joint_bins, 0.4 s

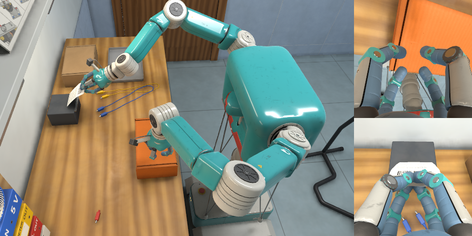R joints 111 42 -112 81 -130 44 48, 720 -170 160, 86 -2 -50, -36 -71 -60, 0, tips 0 -6 124, 7 0 123, 0 6 123, -6 0 123. L joints 110 63 -90 110 -69 72 36, 446 160 147, 10 -16 -98, 86 -49 16, 30, tips 0 22 123, 21 0 123, 0 -21 123, -21 0 123. Torso joints 377. Base. Camera 474 725 958, -11 -65 -75, -99 12 3

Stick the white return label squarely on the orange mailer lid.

141 140 127 153 130 139 134 0 128 128 128 128 128 128 128 128 128 128 128 128 128 128 128 128 128 128 128 61 128 128 128 128 128 128 128 128 128 128 128 128 128 128 128 128
